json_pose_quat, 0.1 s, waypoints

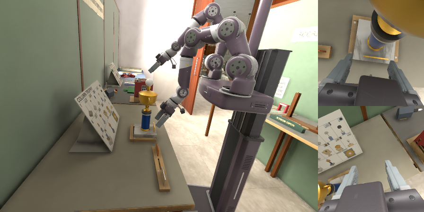R 459 -235 358, 65 -8 -75, -11 -99 1, 64. L 377 27 99, 51 4 -86, 11 -99 2, 84. Base. Camera 389 858 484, -1 -94 -33, -99 -3 11
{"right": {"position": [0.459, -0.235, 0.358], "rotation": [0.022, 0.935, -0.050, 0.351], "gripper": 0.064}, "left": {"position": [0.377, 0.027, 0.099], "rotation": [0.003, -0.963, -0.058, -0.264], "gripper": 0.084}, "base": [0.000, 0.000, 0.000]}

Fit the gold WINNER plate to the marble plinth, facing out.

{"right": {"rotation": [0.019, 0.934, -0.049, 0.353]}, "left": {"position": [0.371, 0.048, 0.097], "rotation": [-0.015, -0.968, -0.045, -0.248]}, "base": [-0.001, 0.000, 0.000]}
